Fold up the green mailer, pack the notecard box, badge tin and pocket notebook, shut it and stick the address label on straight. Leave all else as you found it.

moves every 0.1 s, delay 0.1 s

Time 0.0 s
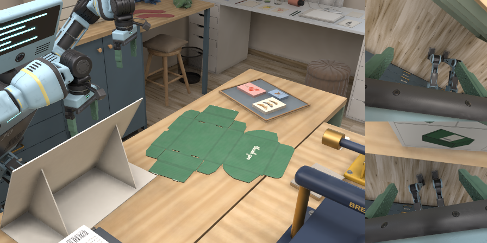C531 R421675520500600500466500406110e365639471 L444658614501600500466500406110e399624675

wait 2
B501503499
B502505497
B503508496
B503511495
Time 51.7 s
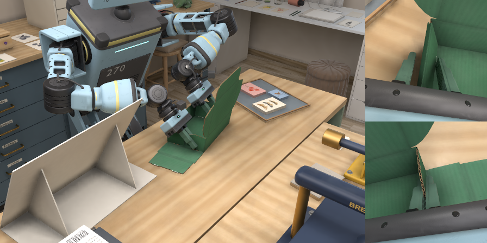C531 R509702534562570465451500413002e401654536 L531700583563573473451510413037e539634657

Le497503495
hold
hold
hold
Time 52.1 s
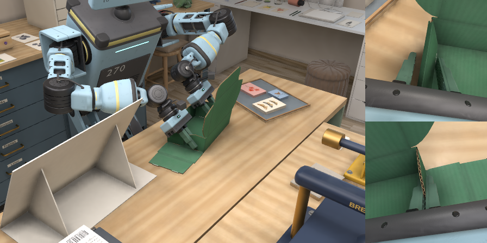C531 R509702534562570465451500413002e401654536 L531700584562574476452512413036e539634656

hold
hold
hold
hold
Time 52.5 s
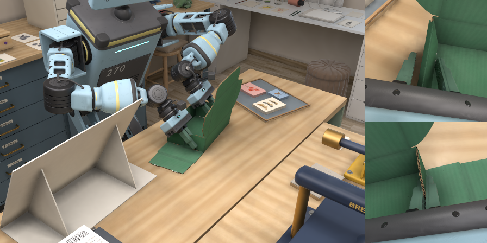C531 R509702534562570465451500413002e401654536 L531700584562575477453512413035e539634656

hold
hold
hold
hold
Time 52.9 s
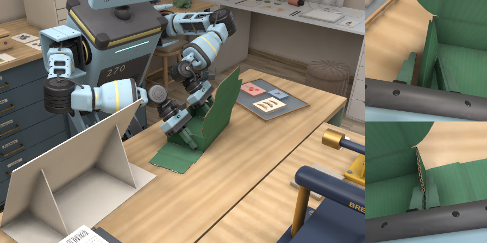C531 R509702534562570465451500413002e401654536 L531700584562575477453513413035e538634656

hold
hold
R502509500500499499533 L506510503500500497472
hold
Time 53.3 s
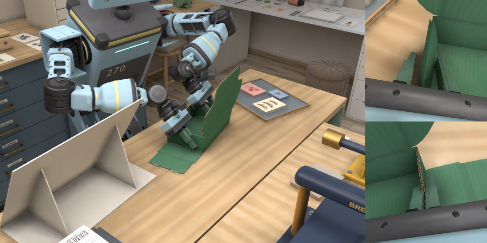C531 R509702534562571466452500412018e401653536 L531701584562575478453513413025e538634656

R501509499
R500508499499500498500
L506510502500501497500
R500504499 L505509500498501498500
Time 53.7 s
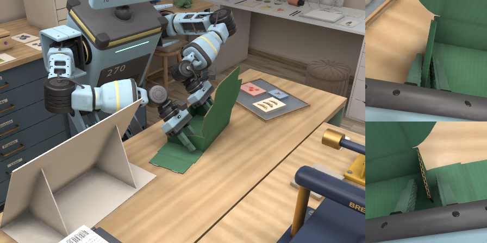C531 R509702534562571466452500412035e401654536 L531700584561576476453510412014e539634657

R499497500 L503508497495500499500
R493483502502500503500 L503507497495500499500
R483468505505500510500 L503506497
R477461509508500515500
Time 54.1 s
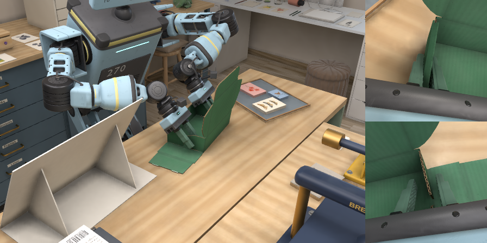C531 R506695535557576469452500412035e399648536 L531700584558576471452503412010e541635659

R474465512510500517500 L503505499
R478474513511502515500 L509504509501502497497
R482486512512504514500 L516504521501506497497e513494523
R484495513513506513500 L522504531501508496497
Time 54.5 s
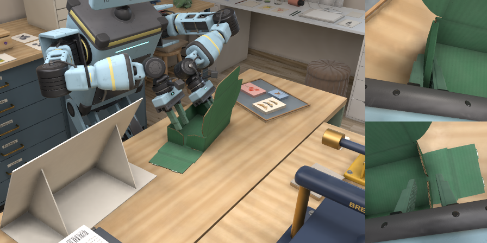C531 R496684540538590480449503414035e399639536 L534700587557576468449503414010e544634664

R484498514513507513500 L522505534501508497500
R484499515513507513500 L522505533501508497500
R485499514513507513500 L522505533501509497500e515499542
R484499513513508512500 L523505533501509497500e513500544
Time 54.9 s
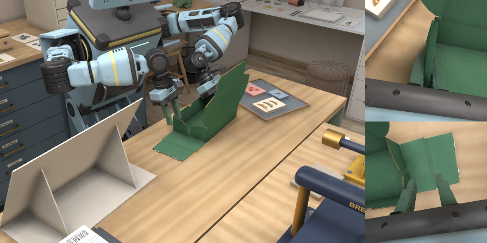C531 R488683547517599498438509422035e403637537 L543700602553575460438503422009e551632682

R484500514513508512500 L522505533501509497500e511501546
R489502510510505509500 L516505524501506497500
R496505504 L509505512
R500505500 L504505504501501497500
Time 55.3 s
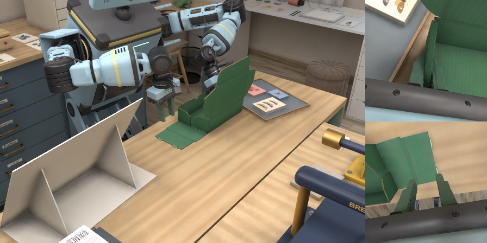C531 R484684550507599508433511427035e404638538 L547700609550575457433503426009e554632696

R500506499
R501505500
R501505500
R501504500
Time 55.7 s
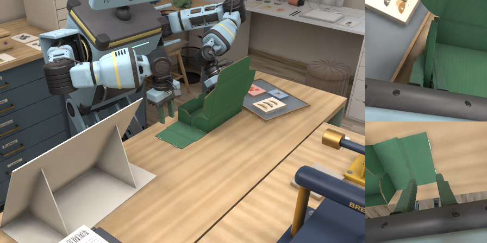C531 R484685550507599508433511427035e404639538 L547700609550575457432503426010e554632696

hold
hold
R501518496500498500500e499506499 L503507501
R503536492500497501500e500514498 L502508500
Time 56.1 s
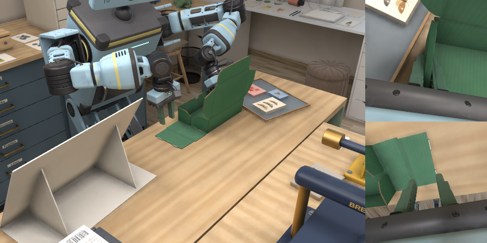C531 R484688550507599508433511426035e404640537 L547700609550575457432503426010e554632696

R503545492500498501500e501520498 L501510500
R503542496e503519499 L501511499
R502529498
R500520499 L501512499
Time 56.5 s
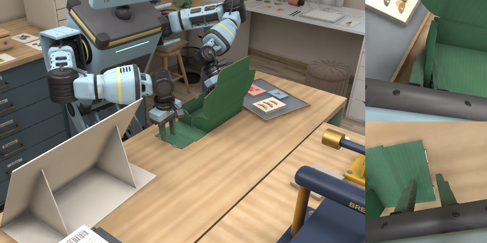C531 R485706548506599508435510425035e405647537 L547700609550575457432503426010e554632695

R501508498
hold
hold
R504504502
R507503505
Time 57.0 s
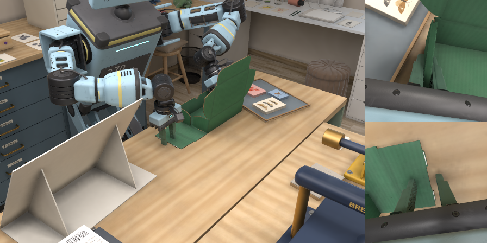C531 R485706548506600507435509425036e405647537 L547700609550575457432503426010e554632695

R509503507
R510502508
R507501506
R504500503
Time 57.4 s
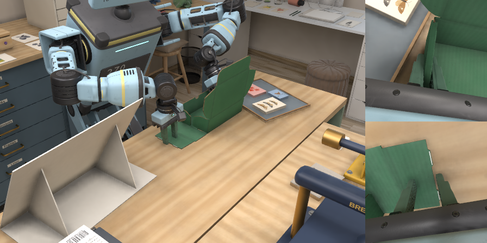C531 R487706550505600507434509425036e408647538 L547700609550575457432503426010e554632695

R504496503503499497500
R504492503504499496500
R504487503507500494500
R506484505509500492500
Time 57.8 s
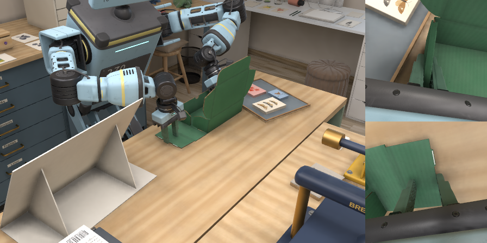C531 R487704550508599510435513425037e405647537 L547700609550575457432503426010e554632695

R508482507511500490500
R510481510513499488500
R513482514515499487500
R517485518515499487500
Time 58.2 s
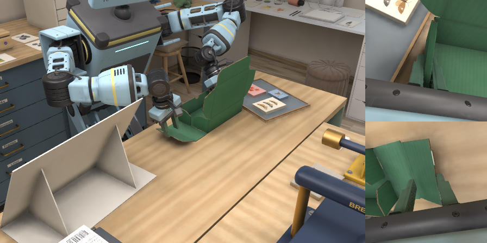C531 R489696552522594525438533429037e400649536 L547700609550575457432503426010e554632696

R520490521515500488500
R521497523513500490500
R521506522509500493500e507510501
R518513519504499497500
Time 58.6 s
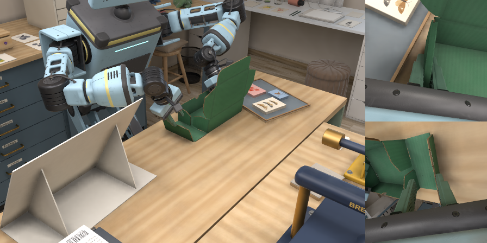C531 R495689559536584541445554437034e400652536 L547700609550575457432503426010e554632695

R506519505495500505500
R494513490487500511500
R486510482483500514500
R486511482484500514500
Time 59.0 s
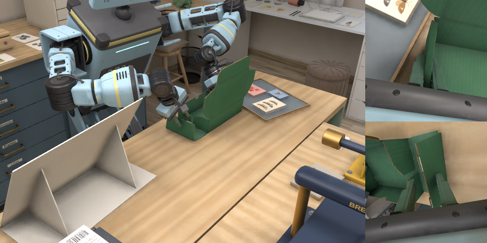C531 R495695560527591531440541431035e405649537 L547700609550575457432503426010e554632695

R492507488490500509500
R497502494
hold
hold
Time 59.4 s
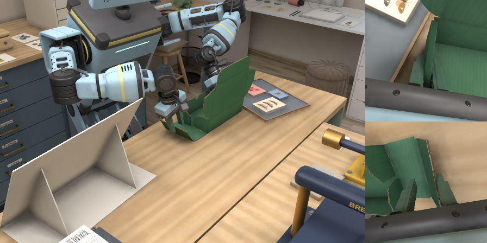C531 R492697556517597520437526427035e406647537 L547700609550575457432503426010e554632695

hold
hold
R502502499
R502503499
hold
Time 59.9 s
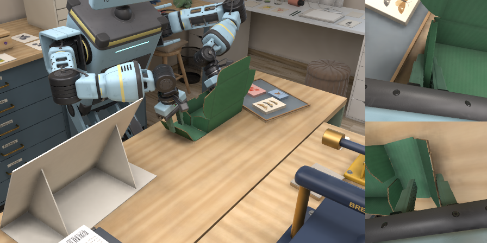C531 R492697556517597520437526427035e407647537 L547700609550575457432503426010e554632695

hold
hold
R501501498500500500465
hold
hold
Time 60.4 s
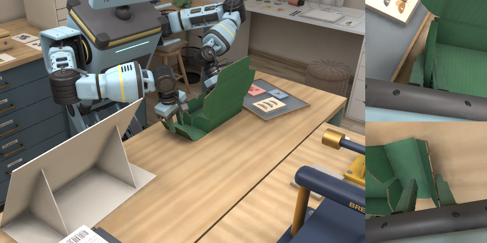C531 R492697556517597520437526427019e407647537 L547700609550575457432503426010e554632695

hold
hold
hold
R501499498
R501495499
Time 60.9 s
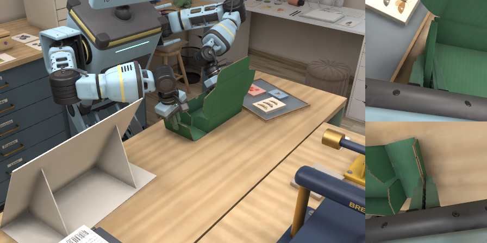C531 R493697556517596520437527427002e407647537 L547700609550575457432503426010e554632695

R502490500498500502500
R504485502496500504500
R506480505495500505500
R510477509494500506500e520478510
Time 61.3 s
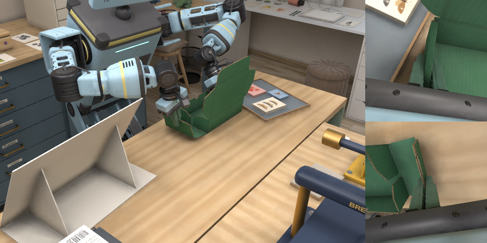C531 R494692557514598516436521426002e411642539 L547700609550575457432503426010e554632695

R513478513493500506500e526477514
R516480517493500506500e530479517
R519483520494500506500
R522487522494500505500
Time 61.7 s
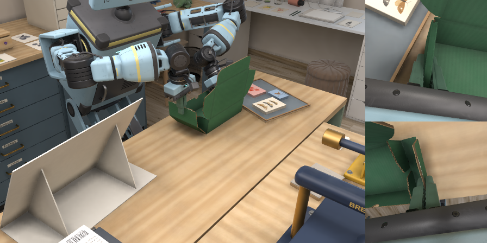C531 R499682564505600506434507425002e423633546 L547700609550575457432503426010e554632695

R518493518495500504500
R510497509
hold
hold
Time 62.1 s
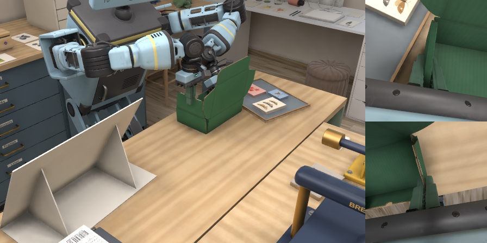C531 R504680570499600500434499425002e430631551 L547700609550575457432503426010e554632695

R495503492502500498533
R488503484504500496500
R484500479506500494500
R484495478507500494500
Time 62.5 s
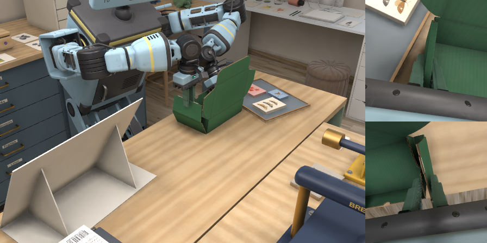C531 R500680565505600505434507425035e423633546 L547700609550575457432503426010e554632695

R484495474505500496500
R484499469503500498500
R483501466502500499500
R484504465502500498500e479505491
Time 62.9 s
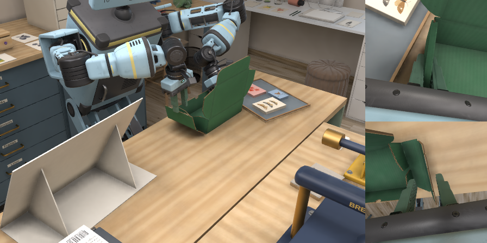C531 R494678554509599510435514425035e412636540 L547700609550575457432503426010e554632695

R487517465503500497500e479510491
R492530469505500496500
R507528493508500494500
R523516518510500492500
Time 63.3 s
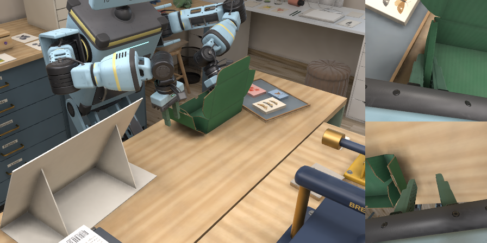C531 R489687542514598516436522427035e405642537 L547700609550575457432503427010e554632696

R530507532511500490500
R529505532512500489500
R526506528513500488500
R524509526513500489500e502518500
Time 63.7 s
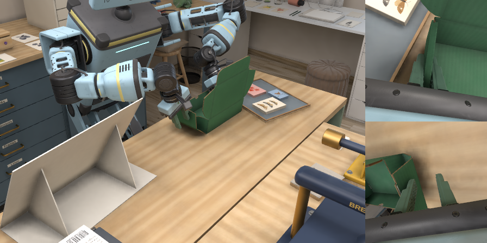C531 R500689554528590532441543432035e408649538 L547700609550575457432503426010e554632695

R519507521506502490500
R514504515499504492500
R512503512496505493500
R511505511494506493500
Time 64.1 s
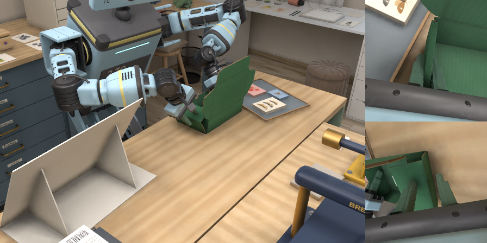C531 R507691562542583536445555437036e408652537 L547700609550575457432503426010e554633695

R509505510491506495500
R508505509488506497500
R508505509487506498500
R508505507487506498500
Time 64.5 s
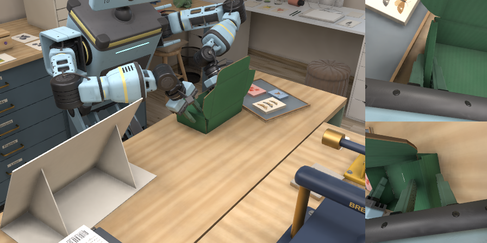C531 R511691567552583520444551435036e409649538 L547700609550575457432503426010e554633695

R505504504492504499500
hold
R501503499499500500497
R501503499499500501496
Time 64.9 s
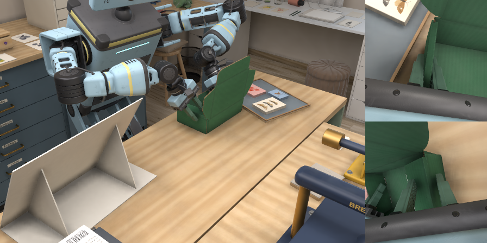C531 R513692569554583510442546433036e410647538 L547700609550575457432503426010e554633695

hold
hold
hold
R502505500493502499500
